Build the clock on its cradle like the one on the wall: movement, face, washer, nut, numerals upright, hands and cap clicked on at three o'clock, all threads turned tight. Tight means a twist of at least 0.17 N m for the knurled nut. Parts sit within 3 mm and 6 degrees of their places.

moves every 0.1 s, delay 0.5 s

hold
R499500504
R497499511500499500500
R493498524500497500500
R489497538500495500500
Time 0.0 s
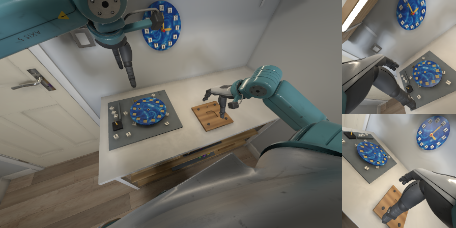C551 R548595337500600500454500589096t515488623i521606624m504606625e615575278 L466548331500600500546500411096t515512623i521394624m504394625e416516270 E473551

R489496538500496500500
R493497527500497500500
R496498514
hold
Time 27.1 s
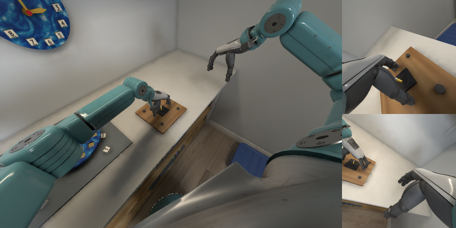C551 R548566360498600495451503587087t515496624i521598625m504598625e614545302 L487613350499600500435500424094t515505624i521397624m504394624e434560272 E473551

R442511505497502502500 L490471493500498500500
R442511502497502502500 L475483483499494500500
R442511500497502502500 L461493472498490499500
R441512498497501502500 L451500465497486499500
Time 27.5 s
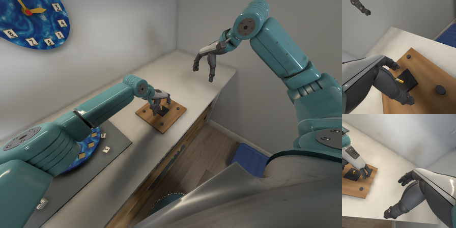C551 R529569363496600492452505587088t515495624i521598625m504598625e594557316 L487607350499600500435500424091t515505624i521401625m504397625e431553273 E473551

R442512496497501502500 L447501462497482499500
R444512492497502503500 L445501461497479498500e448501462
R444512489497502503500 L445501461497477498500e453499459
R444513486497502502500 L446501461496475497500
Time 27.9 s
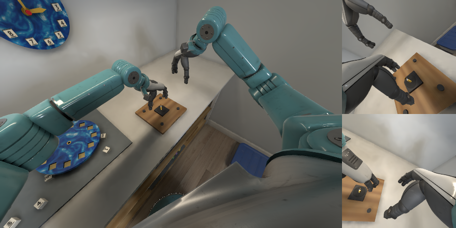C551 R503574365493599487454509588088t515495624i521598625m504598625e572562325 L480596345499600499440499420088t515505624i521401625m504401625e416550269 E473551

R445513484496502502500 L447501462496472497500
R447513480496502503500 L447501463496470496500
R448513477497502503500 L448500463497468496500
R450514473497502503500 L449500463497467496500e478496455
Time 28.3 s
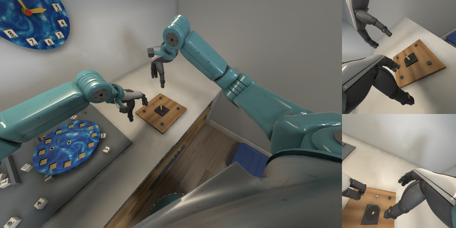C551 R478579363490598482456512589088t515495624i521598625m504598625e552563326 L457596328502600497464498407088t515505624i521401625m504401625e394551253 E473551

R451513470497502503500 L450501464497466495500e482494456
R454513467496502503500 L451501465498464495500e486496457
R456513465496502503500 L452501466499463495500e489496459
R458513462497502503500e473497485 L454500467500462494500e492495460
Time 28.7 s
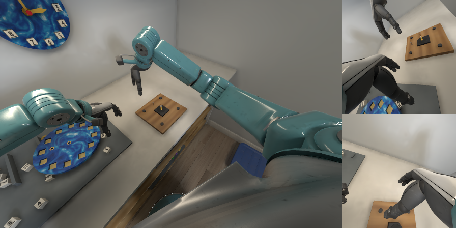C551 R455585355486596476458516589088t515495624i521598625m504598625e533564323 L435596312510599494505494400088t515505624i521401625m504401625e380552233 E473551

R460513459497502503500e477488490 L456500467501461494500e495494462
R466515462497502503500e482485494 L457500467502460495500e497493465
R473519467497502502500e485489494 L459501468503460495500e498493469
R483518478e490493496 L464502472503463496500
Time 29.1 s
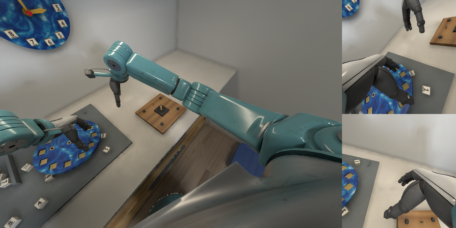C551 R434590341482594471460520589088t515495624i521598625m504598625e518566316 L414596297519598500553489416088t515505624i521401625m504401625e374550214 E473551

R492515489499500501500e496495499 L470503476503468497500
R498509497e500497501 L480506484502478498500
L490510492501489499500
L496508498500496500500
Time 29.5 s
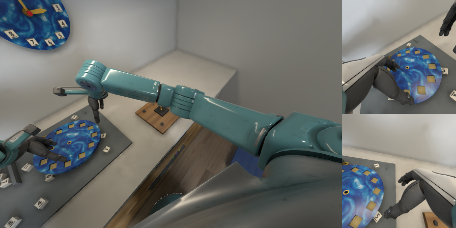C551 R417597325478592468462522590088t515495624i521598625m504598625e509561312 L395596283524596515590484459088t515505624i521401625m504401625e372547199 E473551

L499503500
hold
L501500500
hold
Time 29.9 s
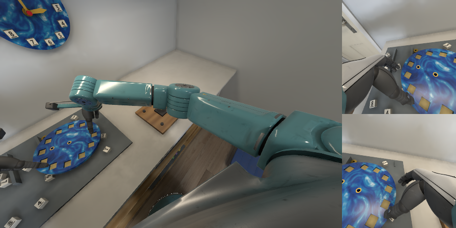C551 R414602320477591467462523590088t515495624i521598625m504598625e508559312 L383598275519594528598481497088t515505624i521401625m504401625e372546192 E473551

hold
Lt501502500m500505500
Lt502508498m500509500
Lt502513496
Lt501513496m500509500
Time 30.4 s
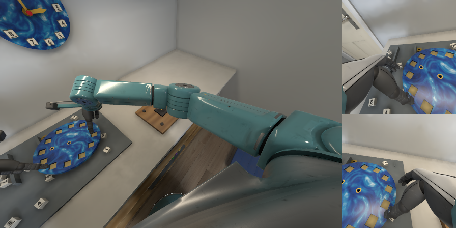C551 R414602320477591467462523590088t515495624i521598625m504598625e508559312 L383600274519594528598481499088t515505624i521401625m504401625e372546192 E473551

Lt500510497m500508500
Lt500509496m500507500
Lt500508496m500507500
Lt500507496m500506500
Lm500506500
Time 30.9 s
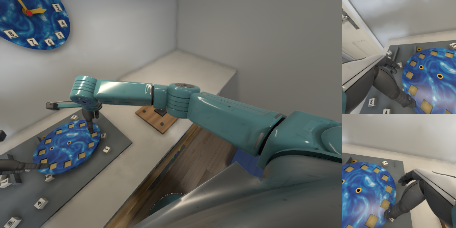C551 R414602320477591467462523590088t515495624i521598625m504598625e508559312 L383600274519594528598481499096t517518621i521401625m504412625e372546192 E473551

Lm500505500
Lt499500500
hold
Rt501497500m500492500 Lt500499501
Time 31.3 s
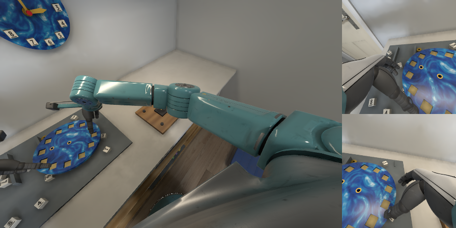C551 R414602320477591467462523590088t515495624i521598625m504598625e508559312 L383600275519594528598481499096t517526617i521401625m504419626e372546192 E473551

Rt502492498m500491500
Rt502488497m500491500
Rt501487496m500492500 Lt500502499
Rm500493500
Rt500491496m500493500
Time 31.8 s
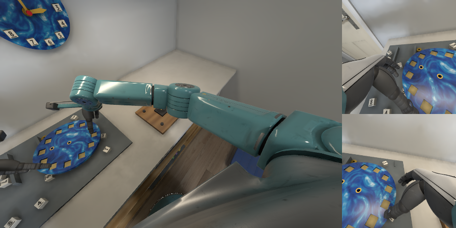C551 R414602320477591467462523590088t515495624i521598625m504598625e508559312 L383600275519594528598481499096t516528616i521401625m504424625e372546192 E473551

Rt499492496m500494500
Rt499492496m500494500
Rt499496498m500494500
Rt500498499m500495500
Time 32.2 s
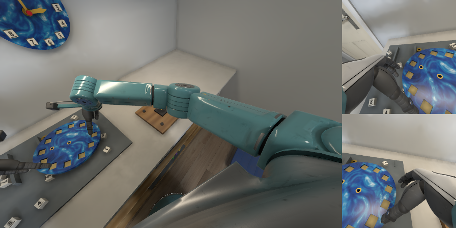C551 R414602320477591467462523590095t517483621i521598625m504587625e508559312 L383600274519594528598481499096t516526617i521401625m504424625e372546192 E473551

Rt500498499
hold
hold
R500504499 L500504500
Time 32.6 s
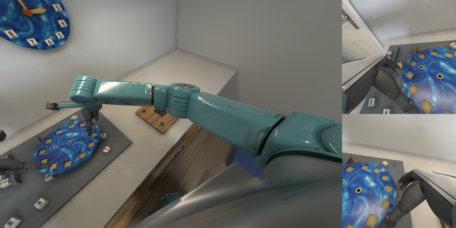C551 R414602320477591467462523590096t516474617i521598625m504579625e508559312 L383600274519594528598481499096t516526617i521401625m504424625e372546192 E473551

R500508499e500500500 L500508500
R499511499500501500500e500499501 L500511499
R500512499e500499501 L499512499
R500512499 L499512499
R500510500e500499500 L500510500
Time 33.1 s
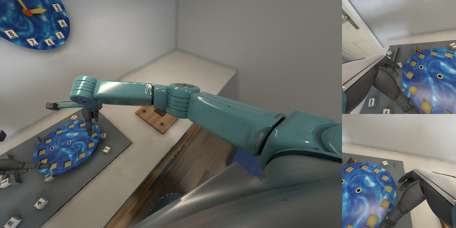C551 R414602320477591467462523590096t516474617i521598625m504576625e508559312 L383600275519594528598481499096t516526617i521401625m504424625e372547192 E473551

R500509500e500498501 L500508500
R500505500e500497501 L500506501
R498502497e498496500 L502503503
R496500495e496494499 L504501505
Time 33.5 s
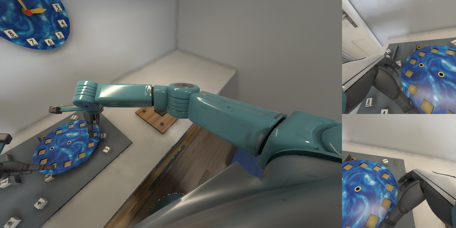C551 R414607319476591467463523590096t516474617i521598625m504576625e508559312 L383605274519594528598481499096t516526617i521401625m504424625e373548192 E473551

R495500494e495494499 L505500506
R496500494e496495498 L504500506
Ri501498501m500499500e497497498 Lm500502499
R497500495i502496502m500497500 Li501503501m500504499
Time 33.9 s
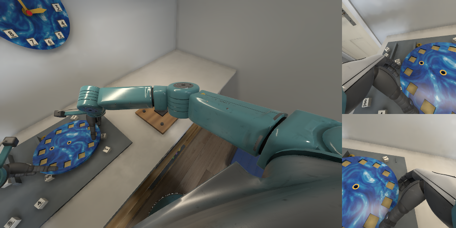C551 R414610319476591467463523590096t516474617i521598625m504576625e508558312 L383608275519594528598481499096t516527617i521401625m504424625e373549193 E473551

Rm501495500 Li501506502m500506499
Ri503494502m501493499 Li502506502m501508499
Ri503493501m502493499 Li502508501
Ri504496500m502492498 Li501509501m500505501
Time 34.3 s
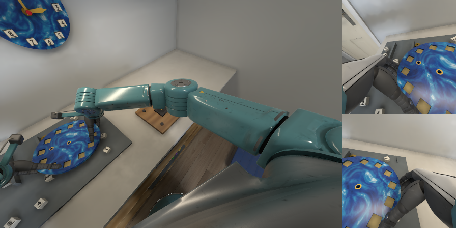C551 R413610318476592468464523590096t516474617i520600625m504577625e507556312 L384608276518594528598481500096t516527617i520399625m504422626e373550196 E473551

Ri504500500 Lm500506501
Ri503500499m501494498 Lm500505501
Ri501501499m501495498 Li502506501
Ri499500499m500496498 Lm500503500
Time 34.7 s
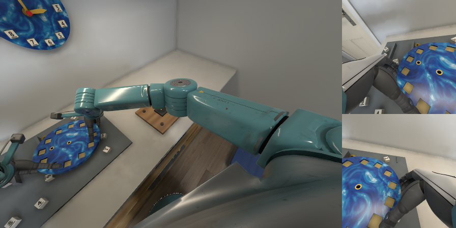C551 R412610318476592468464522591096t516474617i521598626m504575626e507556312 L384608276518594528598482500096t516527617i520401626m503424625e373550196 E473551

Ri497499500m499497499
Ri496496502m499498500
Rm499498501 Lm501503500
Ri498495502m501498502 Lm501504500
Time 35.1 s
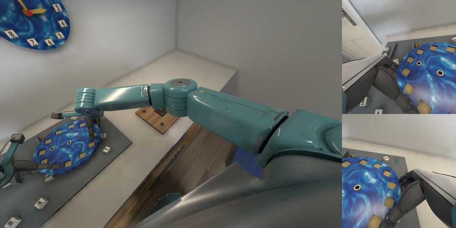C551 R413610319476592468464522591096t516473617i523599625m505574625e507556312 L384608276517595528598482501096t516527617i520404626m503427627e373550196 E473551

Ri501495501m502497501
Ri504494501m504497501 Lm500504500
Ri506498500m503496500
Rm502492499 Li502505501
Ri502488501m499494501
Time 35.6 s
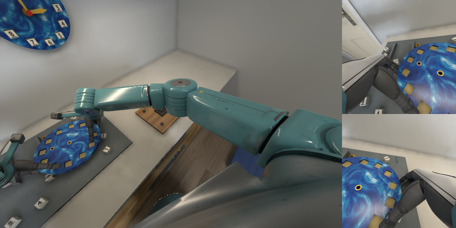C551 R412610318476592468464522591096t516473617i519599626m502576625e507556312 L384608276518594528598482500096t516527617i520404626m503427627e373550196 E473551

Lm501504500
hold
Ri502488501
Ri503488501m500497501
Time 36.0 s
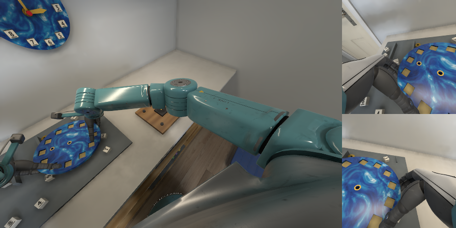C551 R413610319477592468464522591096t516473617i522598626m505575626e507556312 L384608276518595528598482501096t516527617i520404626m502428627e373550196 E473551

Rm500496501
hold
Rm500496500
Ri503490501m500496500
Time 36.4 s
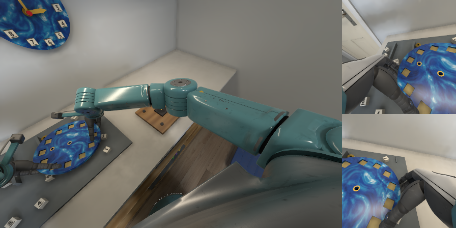C551 R413610319477592468465522591094t516473617i521593626m503572627e507556312 L384608276517595527598482501096t516527617i520405626m502428628e373550196 E473551

hold
Lm501505499
Ri503492500m500496500
hold
Rm500496500
R496499491i502492501m500496500 L504500505i501505501
hold
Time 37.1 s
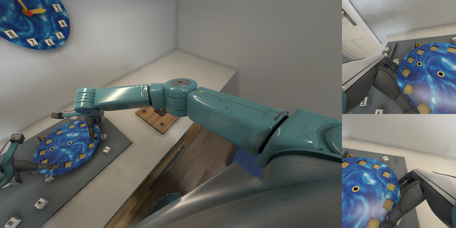C551 R413610319477592468465522591092t516473617i522591626m502569629e507556312 L384608276517595527598482501096t516527616i520405626m502428628e373550196 E473551

R496495491m501496500 L505496505
R496489491i502491501 L505490505
R502476493498499501500m501495500e504488508 L508477509502504499500
R511463495498502501500e512476516 L513464513502507499500i502505501
R524464498499505501500i502490501e522476522 L521465520502511499500m502507498
R537475500500509501500m501494500e531486523 L529476527502514498500
R545487502500511500500e536495522 L534489532502517498500
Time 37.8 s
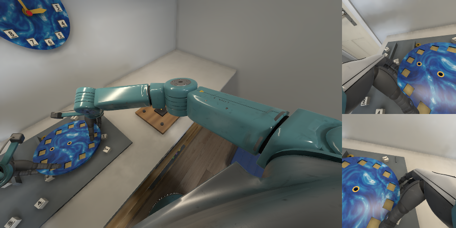C551 R413608319477592468465522591093t516473617i521592626m501570631e507555312 L384607276518595527598482501096t516527616i519404626m502427628e373550196 E473551

R546493503500512500500i502492501e536498518 L536496535503518498500
R546496503500513500500m501494499e535500515 L538499535503518498500m502508498
R546496503499513500500e534501512 L539499535503518497500m502509498
R545497503499513500500m500494499e534501510 L540500536502519497500
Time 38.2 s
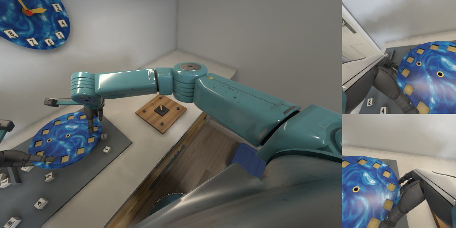C551 R427595322473592473479522595093t516473617i521592626m501570632e516547321 L392594283522594525597480487096t516527616i519404626m502426628e372548202 E473551

R544498504499513501500e534500508 L540499537502519498500
R543499504499513501500 L541498537502518499500
R542499505500513501500i503493500 L542498537502518499500
R541498505500513501500m501494500 L543499538502518498500
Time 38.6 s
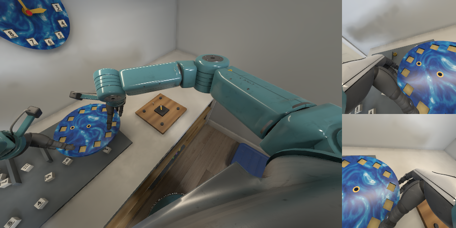C551 R446594325470593479498521598093t516473617i521592626m501570632e532546328 L404594295528594521592479468096t516527616i519403626m502426628e374551215 E473551

R540498505500513502500 L544499538501518498500m502510497e520501539
R540498506500513502500e533499500 L545498538501519499500e523498538
R539499507500513501500e532497498 L546497538502519499500e526499537
R538498507500513501500e531498497 L547498537502518498500e529499536
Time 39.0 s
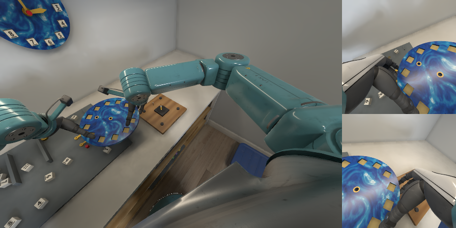C551 R466594329466593487521521595093t516473617i520593626m500570632e547547331 L418594309533593514583479448096t516527616i519404626m502426628e379553231 E473551

R537499507500513502500e531500495 L548499537501518498500
R536498508500513502500m501494500e531499494 L549498538501518498500
R534498508500513502500e529498493 L549498537501518498500
R528499507501511501500 L544499531501516498500m502510497
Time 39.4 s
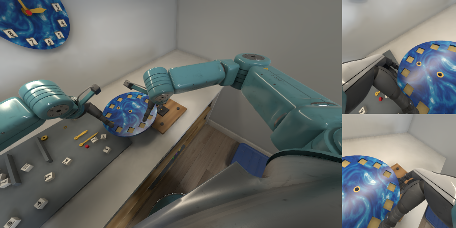C551 R485594333464593495542521588094t516473617i520593626m499570633e562547330 L434594324535593506568479430096t516527616i520404626m502426628e389553246 E473551

R520500506501508501500i502492501 L537501523501513498500
R510503504501505502500i502491501 L526503514501509498500
R502506502i502491501m500496500 L516507506
R497505501 L511506501
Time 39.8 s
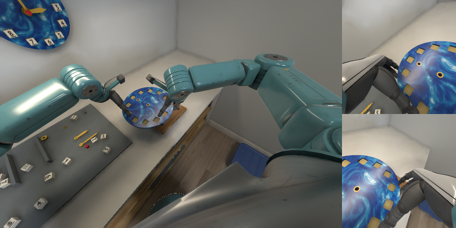C551 R504594337464593503562522575094t516473617i520594626m499570634e576546328 L453594342536593497549478415096t516527616i520404626m502426628e403552261 E473551

Ri502490501 Li502504501
R495499500m501496500
Rm501497500
Ri502491501
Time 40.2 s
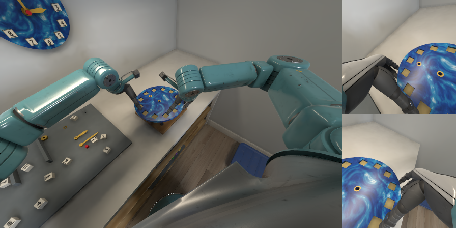C551 R510596339464593506568522570094t516473617i520595625m499570635e581547326 L459596347536593494542478412096t516528616i519404626m502428627e412552266 E473551

hold
Ri502490501m500497500
Li501505501
Rm500498500
R495500501 L508501500
R495502502500498501500i502490501 L508503501500503498500i502504501
R495504502m500499500 L508505502
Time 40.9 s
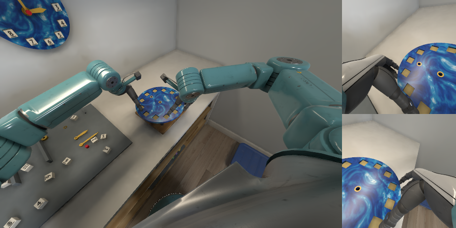C551 R510597339464593506568522570095t516473617i519595625m498570635e581547326 L460597347536593494542478412096t516528616i519405626m502428627e412552266 E473551

R495506502500499501500 L508507502499503498500
R495506501i502490502 L508507501
R495505501 L508506500
R496504500i502490501m500499500 L508504499
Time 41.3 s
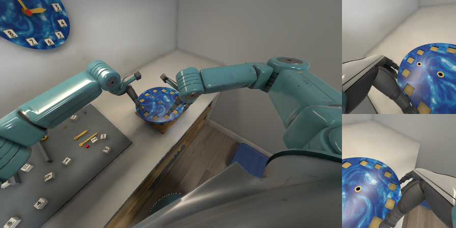C551 R510597339464593506568522570095t516473616i519595625m497570636e581548326 L460597347536593494542478412096t516528616i519405626m502428627e413553266 E473551

R496502500i502489501 L508503499
R495500500m500499500 L507501499
Rm500500501
hold
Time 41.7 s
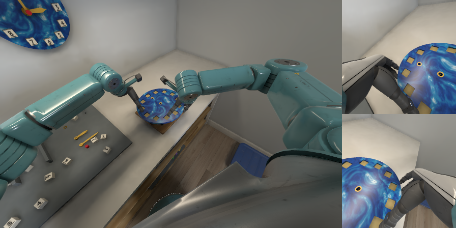C551 R510601340465593506569522569096t516473616i518596625m496571636e581549325 L460601348536593492540477412096t516528616i519405627m502429627e414554267 E473551

hold
Ri502490502m501499500
hold
hold
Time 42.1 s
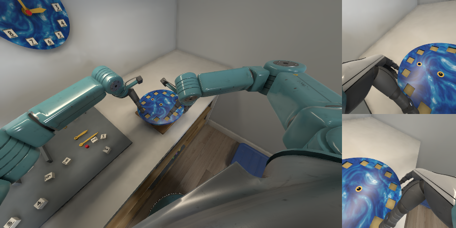C551 R510602340465593506569522569096t516473616i517596625m495572636e581550325 L460602348536593492540477411096t516528616i519405627m502429627e414555267 E473551

Rm501500500
hold
R495498501m500501500
R495498502501498501500m500499500 L506499500501502498500
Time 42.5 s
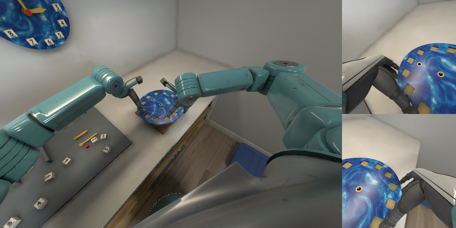C551 R510602340465593506569522569096t516473616i516596625m495573637e581550325 L460602348536593492540477411095t516528616i519405627m502429627e414555267 E473551

hold
R494498501502497501500i503491501
Rm501498500
hold
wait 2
